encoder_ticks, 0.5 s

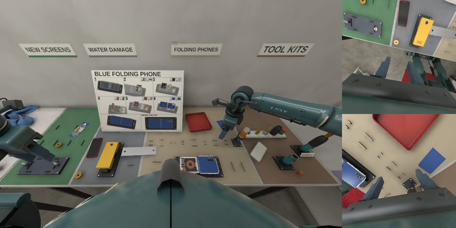R joints 73 55 -87 102 -101 81 -13, 449 -263 890, -1 1 -100, 87 -49 -1, 87. L joints 113 105 -101 138 95 -102 35, 250 383 1030, 0 0 -100, 1 -100 0, 46. Torso joints 427. Base. Head 0 46. Camera 110 0 1356, 69 0 -72, 0 -100 0
2883,2671,1055,3209,896,2974,1901,87,3331,3238,902,3620,3127,892,2447,46,427,0,0,2048,2047,2571

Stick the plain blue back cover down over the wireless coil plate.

2910,2588,1045,2899,951,2946,1253,87,3331,3238,901,3620,3126,893,2447,46,428,0,0,2048,2049,2570
